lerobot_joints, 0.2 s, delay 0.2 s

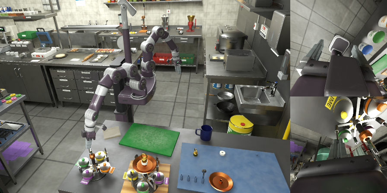R joints 112 33 36 67 -13 30 37, -161 -661 148, -20 -20 -96, 66 -75 2, 5. L joints 46 -1 36 107 20 36 -42, 317 387 234, 19 -11 -98, 32 -93 16, 94. Torso joints 823. Base. Camera 444 -1517 1041, -21 84 -50, 97 22 -5
{"right_j1.pos": 112.3, "right_j2.pos": 33.4, "right_j3.pos": 35.7, "right_j4.pos": 66.5, "right_j5.pos": -12.9, "right_j6.pos": 29.8, "right_j7.pos": 36.6, "right_grip.pos": 5, "left_j1.pos": 45.8, "left_j2.pos": -0.7, "left_j3.pos": 35.6, "left_j4.pos": 107.4, "left_j5.pos": 20.4, "left_j6.pos": 36.3, "left_j7.pos": -42.4, "left_grip.pos": 100, "t1.pos": 822.7, "forward.pos": 0.0, "left.pos": 0.0, "turn_left.pos": 0.0}

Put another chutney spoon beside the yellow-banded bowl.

{"right_j1.pos": 112.3, "right_j2.pos": 34.0, "right_j3.pos": 36.1, "right_j4.pos": 66.4, "right_j5.pos": -13.2, "right_j6.pos": 28.9, "right_j7.pos": 37.0, "right_grip.pos": 17, "left_j1.pos": 45.8, "left_j2.pos": -0.8, "left_j3.pos": 35.6, "left_j4.pos": 107.5, "left_j5.pos": 20.5, "left_j6.pos": 36.2, "left_j7.pos": -42.4, "left_grip.pos": 100, "t1.pos": 822.7, "forward.pos": -0.2, "left.pos": 0.0, "turn_left.pos": 0.0}
